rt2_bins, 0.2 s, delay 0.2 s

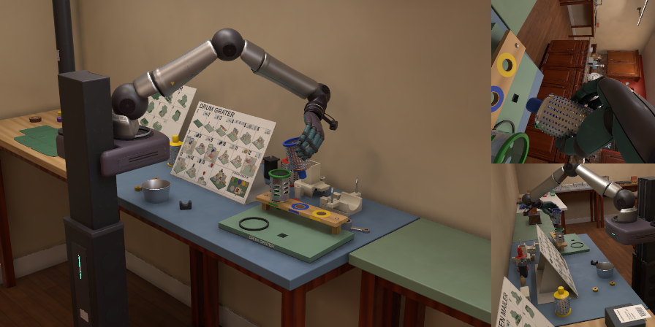R 379 -422 1122, -72 18 -67, -31 -95 8, 56, tips 15 8 124, 21 79 126, 4 78 125, -13 75 122, -28 78 109. Base. Camera -1103 -1706 1759, 66 68 -32, 72 -70 0

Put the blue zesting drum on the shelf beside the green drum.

0 128 128 108 135 138 133 145 128 128 128 128 128 128 128 128 128 128 128 128 128 128 128 128 128 128
